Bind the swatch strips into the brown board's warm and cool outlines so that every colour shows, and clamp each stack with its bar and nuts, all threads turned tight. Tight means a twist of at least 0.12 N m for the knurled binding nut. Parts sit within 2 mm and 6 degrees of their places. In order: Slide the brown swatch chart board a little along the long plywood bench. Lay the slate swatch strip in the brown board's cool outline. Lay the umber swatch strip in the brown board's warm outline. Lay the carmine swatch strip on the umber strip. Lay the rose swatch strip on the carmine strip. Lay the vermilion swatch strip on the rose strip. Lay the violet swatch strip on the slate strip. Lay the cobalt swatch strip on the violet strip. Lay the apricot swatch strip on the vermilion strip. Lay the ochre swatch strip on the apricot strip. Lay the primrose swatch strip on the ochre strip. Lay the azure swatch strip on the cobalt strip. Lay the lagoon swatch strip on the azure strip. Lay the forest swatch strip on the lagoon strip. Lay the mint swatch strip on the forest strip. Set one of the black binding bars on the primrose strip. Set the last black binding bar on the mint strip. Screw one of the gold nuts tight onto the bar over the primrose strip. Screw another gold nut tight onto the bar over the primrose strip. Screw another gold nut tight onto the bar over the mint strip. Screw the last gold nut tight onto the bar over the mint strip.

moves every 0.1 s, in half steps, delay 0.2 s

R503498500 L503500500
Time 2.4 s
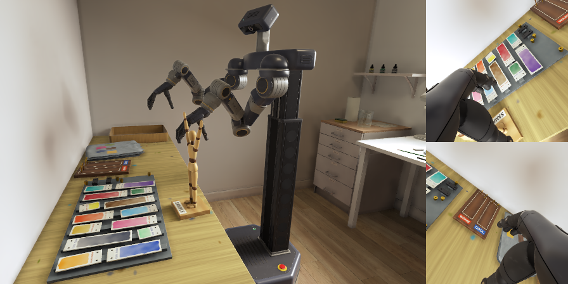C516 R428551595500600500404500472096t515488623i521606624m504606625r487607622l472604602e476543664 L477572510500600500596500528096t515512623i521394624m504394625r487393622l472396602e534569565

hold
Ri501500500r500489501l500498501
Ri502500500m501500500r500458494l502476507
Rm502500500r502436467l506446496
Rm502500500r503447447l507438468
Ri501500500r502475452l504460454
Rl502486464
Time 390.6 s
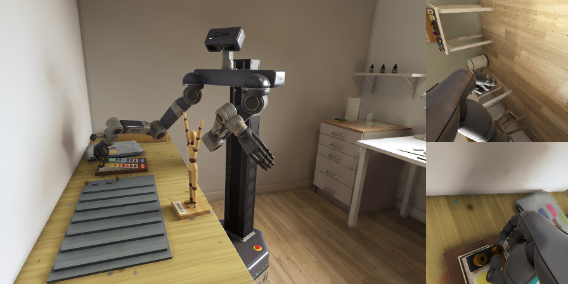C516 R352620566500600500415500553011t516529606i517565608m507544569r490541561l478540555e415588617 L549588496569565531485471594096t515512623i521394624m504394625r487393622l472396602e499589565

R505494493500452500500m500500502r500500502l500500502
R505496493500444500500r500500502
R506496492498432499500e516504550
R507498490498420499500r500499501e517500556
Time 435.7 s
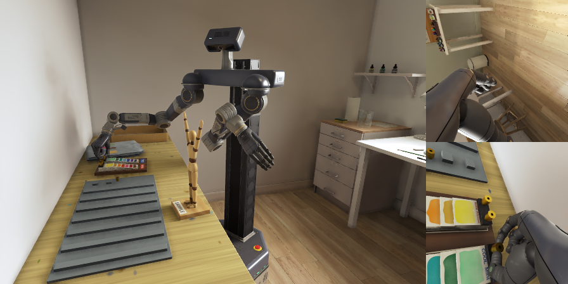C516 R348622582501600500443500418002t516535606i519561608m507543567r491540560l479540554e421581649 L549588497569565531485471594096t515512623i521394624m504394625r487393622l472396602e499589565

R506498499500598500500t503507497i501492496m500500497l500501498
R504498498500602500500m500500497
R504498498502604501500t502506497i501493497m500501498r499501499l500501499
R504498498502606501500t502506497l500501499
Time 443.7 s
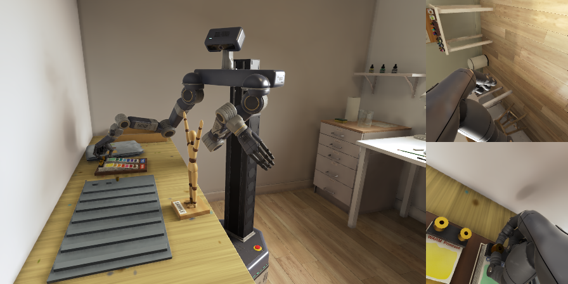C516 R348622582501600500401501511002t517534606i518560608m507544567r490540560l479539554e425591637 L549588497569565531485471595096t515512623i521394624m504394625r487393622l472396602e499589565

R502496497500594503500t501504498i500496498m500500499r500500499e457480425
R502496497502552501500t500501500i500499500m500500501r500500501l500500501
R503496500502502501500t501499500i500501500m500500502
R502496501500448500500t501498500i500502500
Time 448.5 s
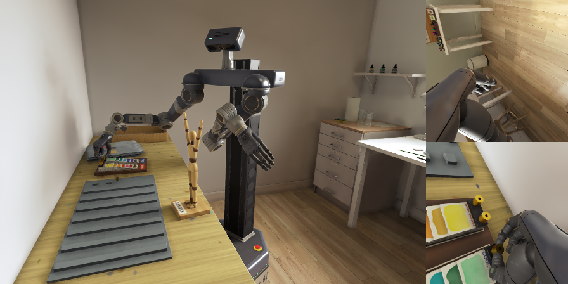C516 R348622582500600500431500428002t514535606i519560608m507544567r490540559l479540553e423582650 L549588496569565531485471594096t515512623i521394624m504394625r487393622l472396602e499589565

hold
Rm500500497
R500496500501502498500
R502496501501522498500m500501498r499501499l500501499
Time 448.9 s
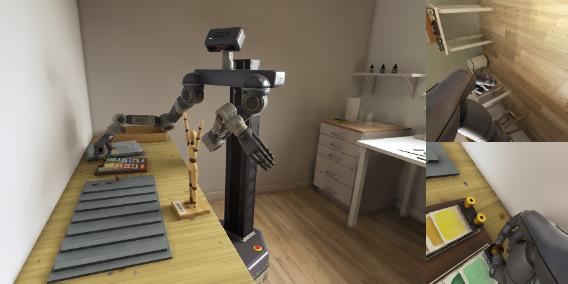C516 R348622582500600500428500430002t514535606i519560608m507544564r491541557l479541552e424583650 L549588497569565531485471594096t515512623i521394624m504394625r487393622l472396602e499589565

R502496501500546500500
R503496502500558500500
R503496502500560500500t508523484r500502499e502514480
R502496501500542500500
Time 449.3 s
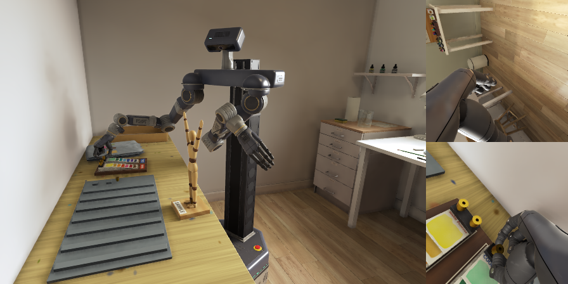C516 R348622582500600500412500453002t514535606i519560608m507545563r490542556l478542551e426586648 L549588496569565531485471594096t515512623i521394624m504394625r487393622l472396602e499589565

hold
hold
R502496501503528500500
R502496504503554500500
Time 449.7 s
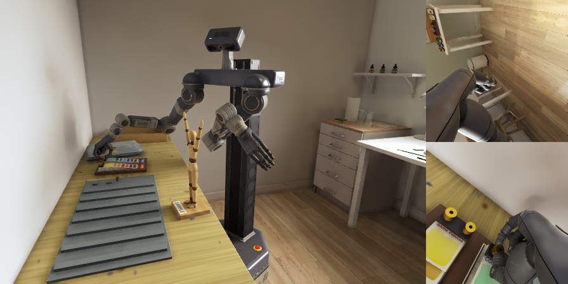C516 R348622582500600500405500469002t513535606i519559608m507545563r490543556l478542551e426587646 L549588497569565531485471594096t515512623i521394624m504394625r487393622l472396602e499589565

R503496502500562500500
R503496502500558500500e481502464
R504496501500538500500
hold
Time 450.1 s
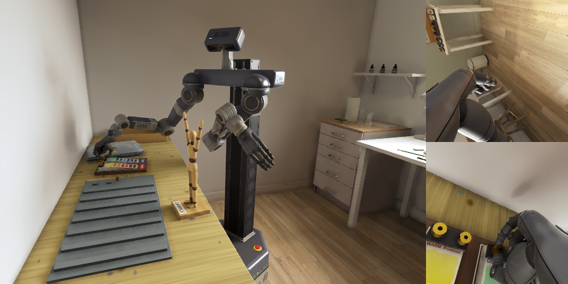C516 R348622582500600500401500510002t513535607i519560608m507545563r490543556l478542551e424589639 L549588496569565531485471594096t515512623i521394624m504394625r487393622l472396602e499589565

hold
Rt510523484
R502496501500504500500
R503496502500528500500
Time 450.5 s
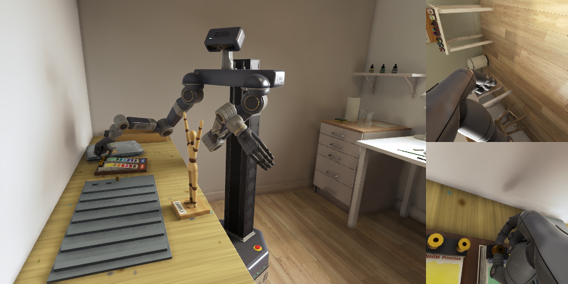C516 R348622583500600500401500516002t514535607i519560608m507545563r490543556l478542551e423589638 L549588497569565531485471594096t515512623i521394624m504394625r487393622l472396602e499589565

R502496504500552500500
R503496502501560498500
R504496501503558500500e471486455
R503496500502536501500
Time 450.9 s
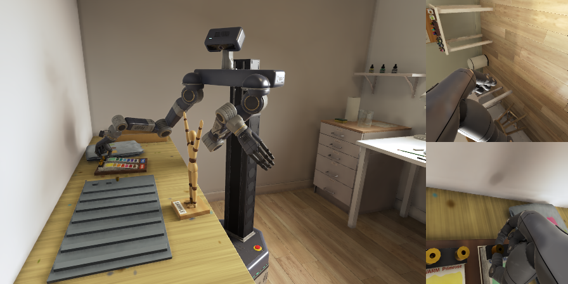C516 R348622583501600500411501545002t515535607i519560608m507545563r490543556l478542551e420589631 L549588496569565531485471594096t515512623i521394624m504394625r487393622l472396602e499589565

R503496500500514500500
hold
hold
R503496500500500500500
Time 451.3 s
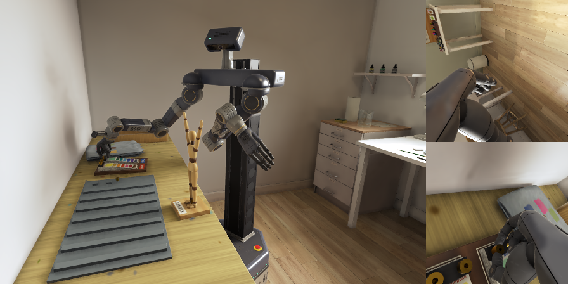C516 R348622583500600500420500559002t515535607i519560608m507545563r490543556l478542551e417588628 L549588497569565531485471594096t515512623i521394624m504394625r487393622l472396602e499589565

hold
R503496502t506513493i502488493
R503496502500504500500t499500500i500499500
R503496502500480500500t499498500i499501500
R500496503498436499500t499497501i498503500
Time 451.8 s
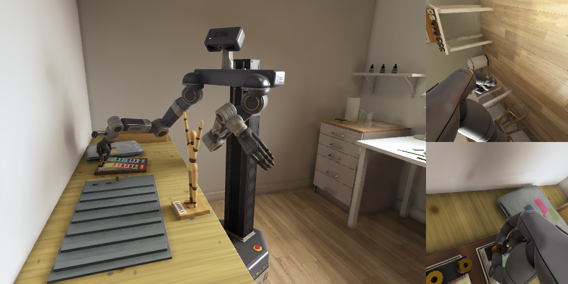C516 R349622583500600500420500560002t516535607i521559608m507545563r490543556l478542551e417588628 L549588497569565531485471594096t515512623i521394624m504394625r487393622l472396602e499589565

R502498504498406499500t500496500i499504500e537506575
R503498502500396500500
R502498501500394500500t503501499i500494499m499499512r500497510l501497509
R501498498498396499500t503501499i500494499e511476557
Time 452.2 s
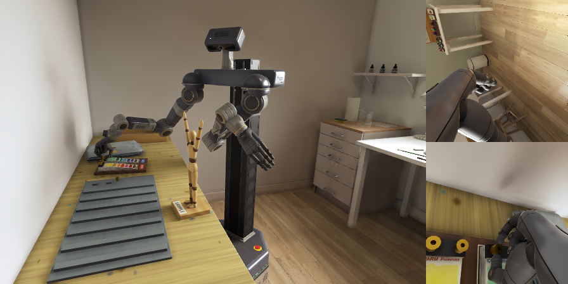C516 R348622584501600501400501503009t514530607i519563609m507545563r490543556l478542551e425589641 L549588497569565531485471594096t515512623i521394624m504394625r487393622l472396602e499589565

R500498500497418500500t503501499i500494499r500498509
R503498500497458500500t502508496i501493495m500500502r500500502l500500501
Rt502517492i503485490m500500497r500501498l500501498
R506498499t503523487i505479484r500500497l501500497
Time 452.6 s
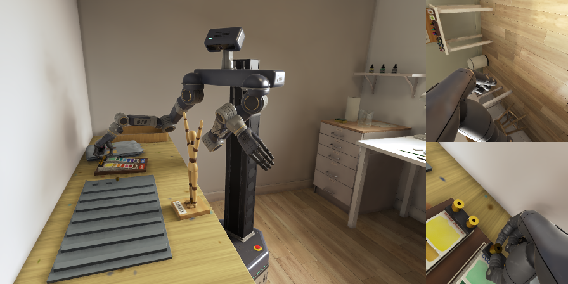C516 R348622584500600500414500448004t517532606i518560609m506543574r490540566l479539559e426585650 L549588497569565531485471594096t515512623i521394624m504394625r487393622l472396602e499589565

Rm500500497r500500497l501500497
R504498498500512500500t503522487i505477484m500500497r500500497l501500497
R504498498500536500500m500500497r500500497
R504498498500554500500m500500497r500500497l500500498e497514476
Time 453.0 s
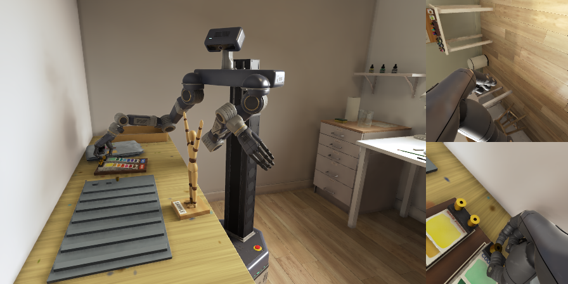C516 R348622584500600500413500451002t517535606i518560609m506543570r490540562l479539556e426585649 L549588497569565531485471594096t515512623i521394624m504394625r487393622l472396602e499589565

R504498498500562500500t505522486i505477483m500500497r500500497l500500498
R503498500500550500500
R503498500500526500500m500500497r500501498l500501498
hold
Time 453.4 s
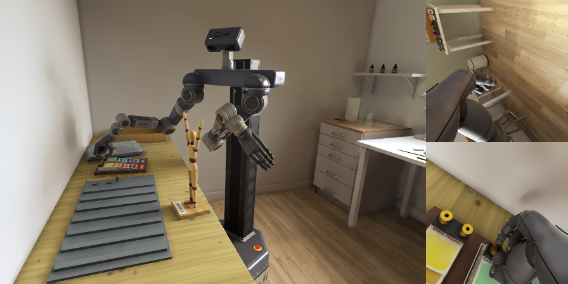C516 R348622583500600500400500490001t513535606i519560609m506543566r490540558l479539553e426589644 L549588496569565531485471594096t515512623i521394624m504394625r487393622l472396602e499589565

hold
R502500501503528500500m500501498r499501499l500501499
R504500501503554500500e480500466
R503500500500562500500
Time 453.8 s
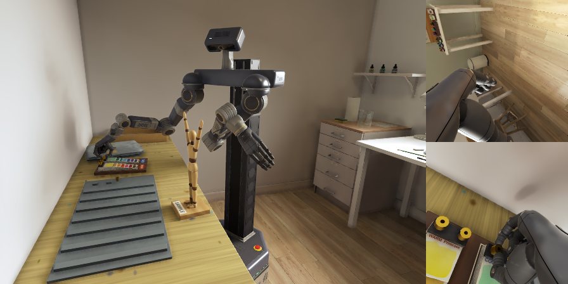C516 R348622583500600500400500499002t513535606i519559609m506544564r490541557l479540552e425589642 L549588497569565531485471594096t515512623i521394624m504394625r487393622l472396602e499589565

R503500500500558500500t510522485m500501499r500501499l500501499
R503500500500536500500
hold
R502500497502502501500
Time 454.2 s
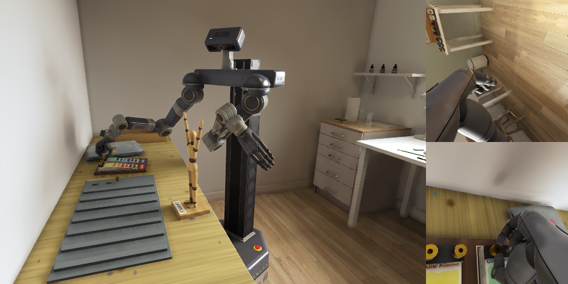C516 R348622584500600500407501537002t512535606i519558608m506545563r490542556l478542551e421589634 L549588497569565531485471594096t515512623i521394624m504394625r487393622l472396602e499589565

Rt511523484i505480485
R502500497500500500500
R503498500500500500500
hold
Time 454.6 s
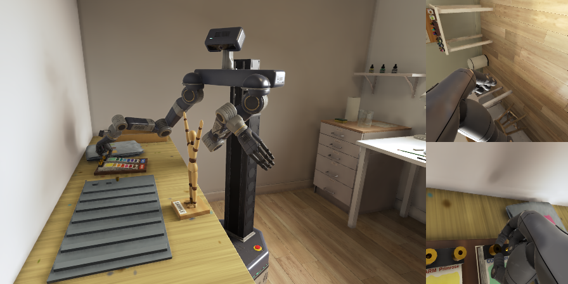C516 R348622584500600500407500538001t512535606i518558608m506545562r490542556l478542551e421589634 L549588497569565531485471594096t515512623i521394624m504394625r487393622l472396602e499589565

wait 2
Rt509520487i504482488
Rt504509495i501492495
Rt500499500i500501500
Rt500498500i500502500
Rt500496501i500503500
R501498498t500495500i499504500
Rt502495501i499505500m500499504r500500503l500499503
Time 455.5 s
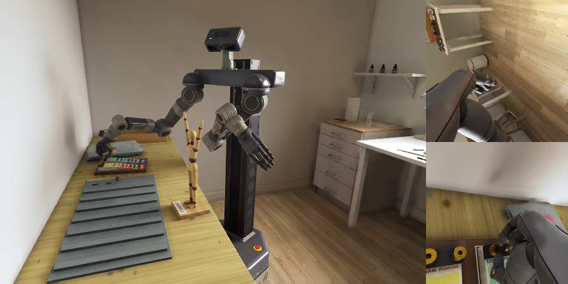C516 R348622584500600500407500537005t512533607i518560608m506545562r490542556l478542551e421589634 L549588496569565531485471594096t515512623i521394624m504394625r487393622l472396602e499589565

Rt504498500i500503500m500498507r500499504
Rt504499500i500503500m500499508r500498507l501498506
R503486500t503498499i500503499m500499507l500499504
R503472495m500500505r500500504l500500503
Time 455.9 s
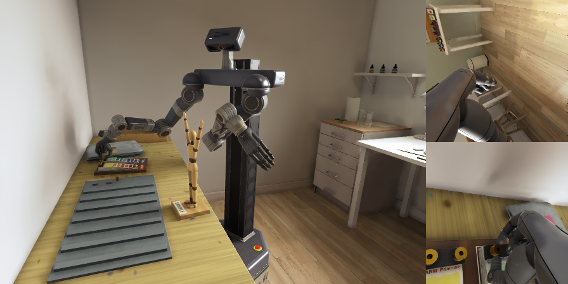C516 R348622584500600500407500537010t516529607i518564608m506543569r490541560l478541554e421589634 L549588497569565531485471594096t515512623i521394624m504394625r487393622l472396602e499589565

R512464484r500500502l500500502
R522464472500498500500r500500502
R539474452500494500500m500500501
R553486432500492500500r500500502l501500501e489498470
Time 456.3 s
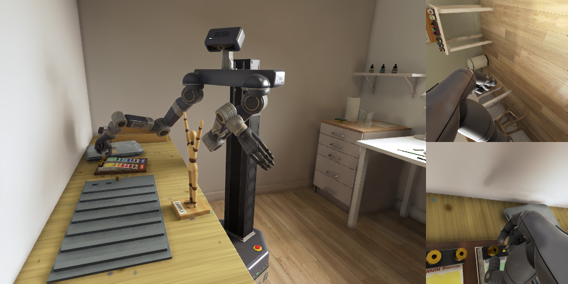C516 R350615580500600500407500537013t517527606i518567607m506543573r490541564l478540558e418587632 L549588497569565531485471594096t515512623i521394624m504394625r487393622l472396602e499589565

R560496422500490500500e488500465
R562498419500488500500e490500459
R565498416500488500500l500499501e493502451
R565498416500490500500e491498447
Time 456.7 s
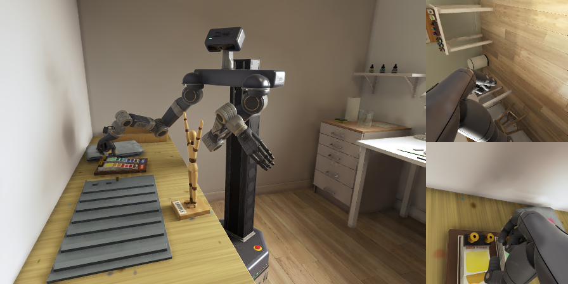C516 R362614564500600500405500530013t517527606i518567607m506543574r490541566l479540559e416588625 L549588496569565531485471594096t515512623i521394624m504394625r487393622l472396602e499589565

R565498416498490499500e491496444
R563498418498488499500e493496441
R559510424500490500500e499498443
R553522432500494500500e505500447
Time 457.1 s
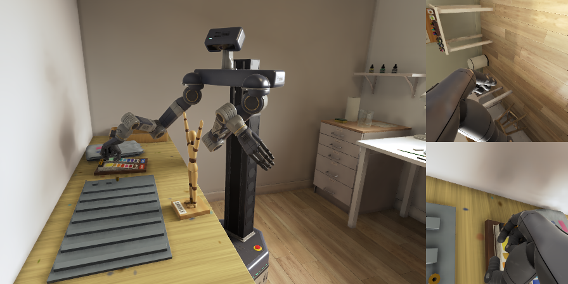C516 R377614543500600500402500521013t517527606i518567607m506543574r490541566l478539560e414587613 L549588496569565531485471594096t515512623i521394624m504394625r487393622l472396602e499589565

R540538450
R525550471
R512548486
R506538495
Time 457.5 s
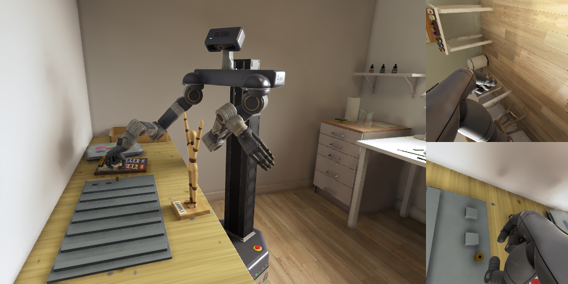C516 R384623533500600500402500519013t517527606i518567607m506543574r490541566l478539560e417589605 L549588496569565531485471594096t515512623i521394624m504394625r487393622l472396602e499589565

R503522500
R502506501500498500500
hold
R502498501
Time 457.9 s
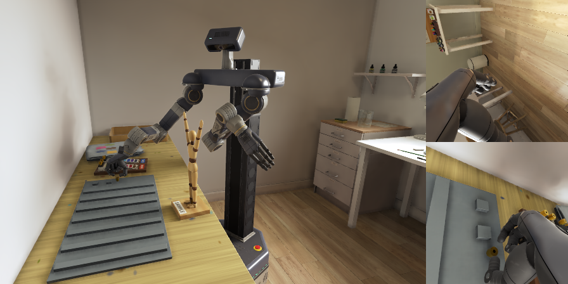C516 R384627533500600500402500519013t517527606i518567607m506543574r490541566l478539560e419590605 L549588496569565531485471594096t515512623i521394624m504394625r487393622l472396602e499589565

Rt500501500i500499500
R502506501t500502499i500498499m500500499r500500499
R502514504t500501500i500499500m500501500r500499500
R502518504t500501500i500499500
R502516501t500503499i500497499m500500498r500500498l500501498
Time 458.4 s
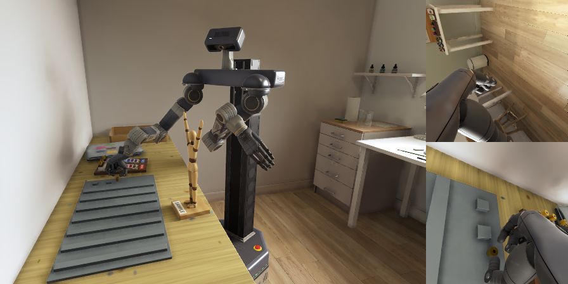C516 R384629533500600500402500518011t517528606i518566607m506543573r490540566l478539559e419591605 L549588496569565531485471594096t515512623i521394624m504394625r487393622l472396602e499589565

R502510501t500501500i500499500m500500501r500501500l501500500
R502506501i500499500m500500501
Rr500500501l500500501
Rt500503501i500496501
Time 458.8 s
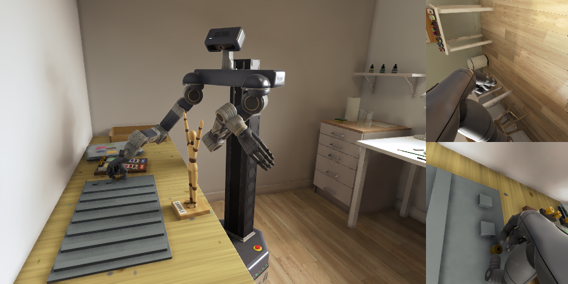C516 R384632533501600500402500518009t517530606i518565607m506543574r490541566l479539559e420592606 L549588496569565531485471594096t515512623i521394624m504394625r487393622l472396602e499589565

Rt500504501
Ri500495500
Rt501503500i501495500
Rt501500500i500499500
